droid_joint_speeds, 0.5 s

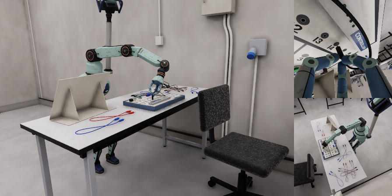R joints -11 71 38 -42 76 90, 661 -26 837, 0 -64 -77, 44 -69 57, 6, tips 0 -17 147, 7 1 142, -7 2 143. Torso joints 277. Base. Camera 1603 -1239 1174, -62 75 -23, 78 63 -3

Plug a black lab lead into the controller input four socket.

[0.00, 0.06, -0.05, 0.00, -0.01, 0.01, 1.00, 0.000, 0.000, 0.000, 0.000, 0.000, 0.000, 0.000, 0.000, 0.000, 0.000, 0.000, 0.000, 0.000]
